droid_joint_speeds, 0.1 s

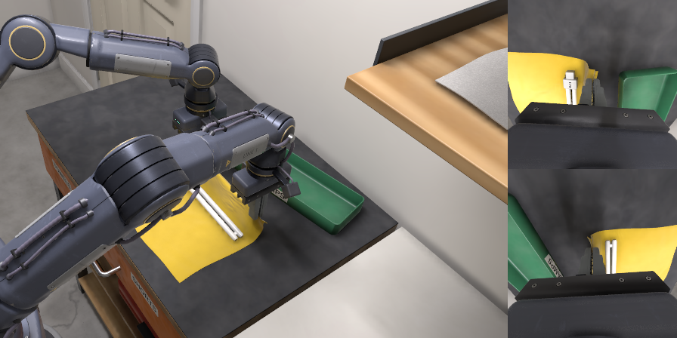R joints 4 45 10 66 -28 73 -74, 593 -230 60, 0 0 -100, -100 5 0, 2. L joints -20 64 10 45 -28 81 -61, 610 -12 59, 0 0 -100, 100 -5 0, 2. Torso joints 404. Camera 76 -701 832, 53 50 -68, 75 -65 10

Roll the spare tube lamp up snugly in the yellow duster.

[0.02, -0.36, 0.00, 0.66, 0.01, -0.26, 0.15, 1.00, -0.02, -0.43, 0.01, 0.84, 0.02, -0.34, 0.26, 1.00, 0.000]
